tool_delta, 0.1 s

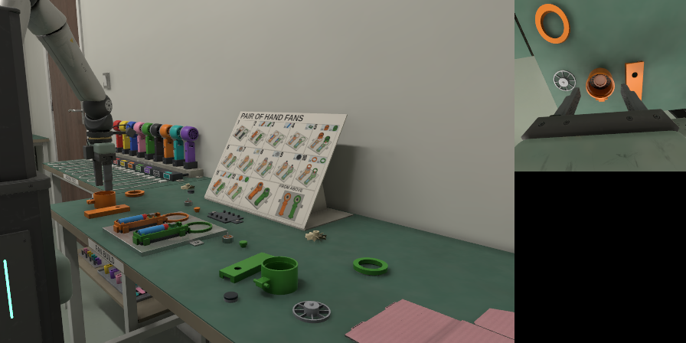R -445 238 1141, 0 100 0, 61 0 -79, 76. Base. Camera 304, 0 18 98, 100 1 0

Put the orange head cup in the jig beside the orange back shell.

R501501502 B500500500
